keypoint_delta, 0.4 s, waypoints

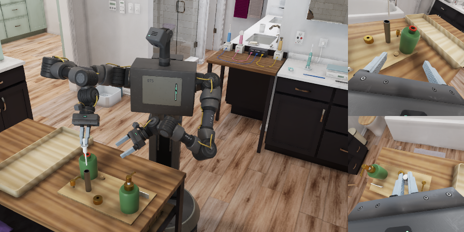R -362 804 1229, 0 75 -67, -100 0 0, 11. L -229 941 1377, -81 50 -31, -36 0 93, 97. Base. Camera 1078, 2 48 88, 100 -4 0

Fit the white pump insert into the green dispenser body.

R457503595540500513551501499 L499500500500501500500500500
